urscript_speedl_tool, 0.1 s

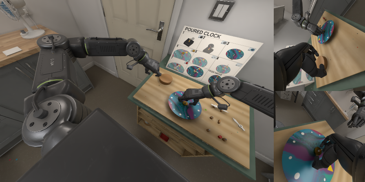R 273 456 251, 1 100 0, -95 1 33, 21, tips 13 16 91, 14 63 92, 5 37 62, -9 34 55, -18 33 50. L 95 382 400, 19 95 26, -89 6 45, 18, tips 14 -18 90, 14 -61 91, 5 -37 62, -8 -34 55, -18 -33 50. Base. Camera 503, 0 80 59, 100 0 0

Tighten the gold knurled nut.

speedl(in_tool([-0.001, -0.001, 0.007, 0.03, 0.01, -0.83]), a=5) # right
rq_move(205) # right
set_thumb([0.010, 0.040, 0.000]) # right
set_index([0.010, -0.040, 0.000]) # right
set_middle([0.000, 0.000, 0.000]) # right
set_ring([0.000, 0.000, 0.000]) # right
set_little([0.000, 0.000, 0.000]) # right
speedl(in_tool([-0.001, 0.004, 0.001, 0.00, 0.00, 0.00]), a=5) # left
rq_move(198) # left
set_thumb([0.000, 0.000, 0.000]) # left
set_index([0.000, 0.000, 0.000]) # left
set_middle([0.000, 0.000, 0.000]) # left
set_ring([0.000, 0.000, 0.000]) # left
set_little([0.000, 0.000, 0.000]) # left
set_base([0.000, 0.000, 0.00])
